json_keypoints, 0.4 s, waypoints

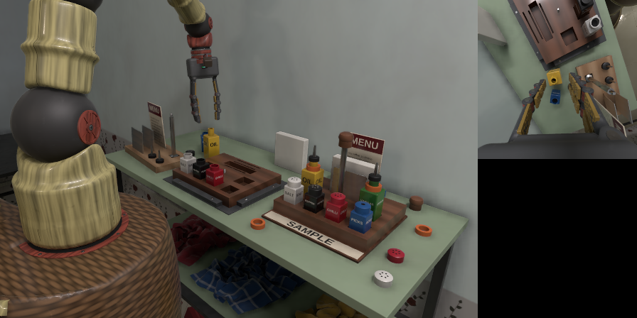R 632 162 155, -5 -13 -99, -80 60 -4, 53. Base. Camera -282 -546 460, 78 50 -37, 54 -84 1
{"arm": {"points": [638.0, 177.4, 273.4, 660.9, 140.6, 155.8, 603.0, 184.1, 153.3]}, "base": [0.0, 0.0, 0.000]}

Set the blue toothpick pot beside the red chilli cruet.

{"arm": {"points": [689.8, 215.4, 236.8, 714.2, 186.5, 117.3, 661.7, 236.6, 116.5]}, "base": [0.1, -0.5, 0.000]}
